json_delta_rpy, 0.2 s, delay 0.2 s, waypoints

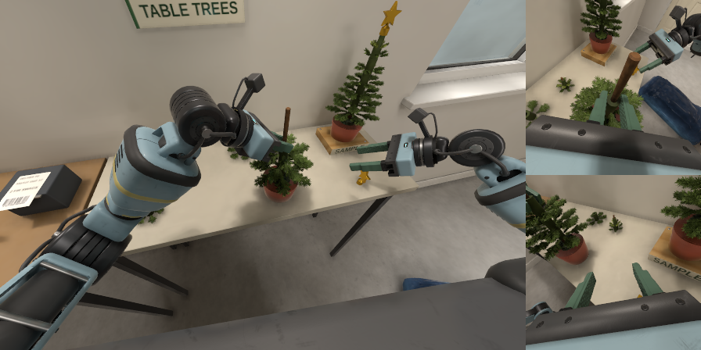R 524 -321 914, 53 63 -57, 77 -64 0, 66. L 524 -104 991, 29 -75 -59, -93 -36 0, 22. Base. Head -8 50. Camera 202 -11 1272, 64 -9 -77, -14 -99 0

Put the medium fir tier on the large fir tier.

{"right": {"position": {"x": 0.0, "y": -0.1, "z": -0.2}}, "left": {"position": {"x": 0.1, "y": 0.7, "z": -3.8}, "rotation": {"roll": 0.0, "pitch": 0.0, "yaw": 0.1}, "grip": 0.16}, "base": {"forward": 0.1, "left": 0.0, "turn_left": 0.0}}
